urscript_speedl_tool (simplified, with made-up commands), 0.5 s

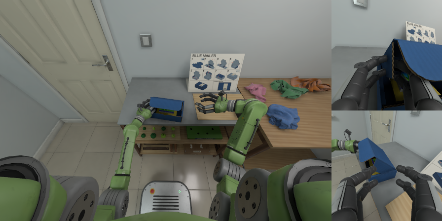R 206 491 444, -76 40 51, 52 -10 85, 44, tips 18 -30 146, 18 30 146, -18 30 146, -18 -30 147. L -95 569 513, 37 9 92, 92 -13 -36, 0, tips 19 8 146, 18 -5 145, -18 -6 146, -18 6 146. Base. Camera 1534, 0 79 61, 100 0 0

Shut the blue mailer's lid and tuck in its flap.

right: speedl(in_tool([0.066, -0.015, 0.046, 0.20, -0.62, -0.28]), a=5)
right: rq_move(166)
right: set_thumb([0.000, 0.000, 0.000])
right: set_index([0.000, 0.000, 0.000])
right: set_middle([0.000, 0.000, 0.000])
right: set_ring([0.000, 0.000, 0.000])
left: speedl(in_tool([0.000, 0.000, 0.000, 0.00, 0.00, 0.00]), a=5)
left: rq_move(255)
left: set_thumb([-0.001, 0.000, -0.002])
left: set_index([0.000, 0.000, 0.000])
left: set_middle([0.000, 0.000, 0.000])
left: set_ring([0.000, 0.000, 0.000])
set_base([0.000, 0.000, 0.000])
